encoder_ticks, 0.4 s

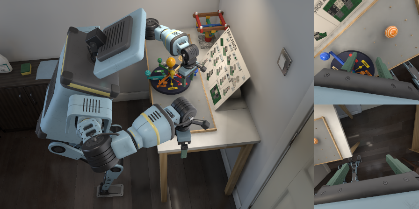R joints 11 124 32 103 123 -91 28, 445 -400 320, 0 0 -100, 0 -100 0, 110. L joints 120 22 -85 83 -91 94 11, 569 96 142, 0 0 -100, -76 -64 0, 56. Torso joints 358. Base. Camera 309 -994 1299, 5 63 -77, 99 -11 -3
2179,3454,2407,3216,3443,1013,2364,110,3409,2299,1080,2991,1008,3121,2171,56,358,0,0,2048

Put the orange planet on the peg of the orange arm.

2179,3453,2408,3217,3443,1013,2364,110,3364,2134,1054,2878,965,3073,2266,56,358,0,0,2048
